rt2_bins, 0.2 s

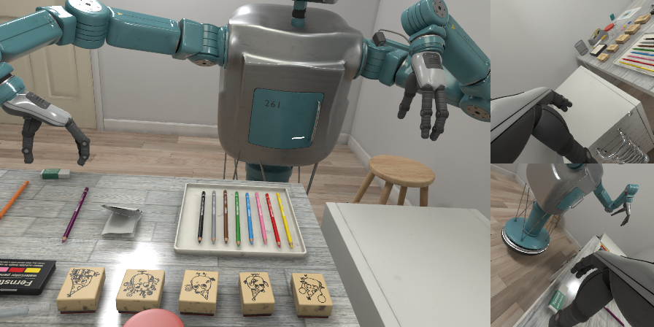R 503 -518 43, 0 0 -100, -14 99 0, 84, tips 15 -2 125, 21 96 125, 4 96 125. L 510 200 167, 0 0 -100, -100 0 0, 96, tips 15 12 123, 21 -106 124, 4 -106 125. Camera 1203 -201 380, -90 9 -42, 5 99 9

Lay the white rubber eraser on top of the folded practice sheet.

0 128 127 118 128 128 129 31 128 128 128 128 128 128 128 128 128 128 128 128 128 128 128 0 128 128 128 128 128 128 128 128 128
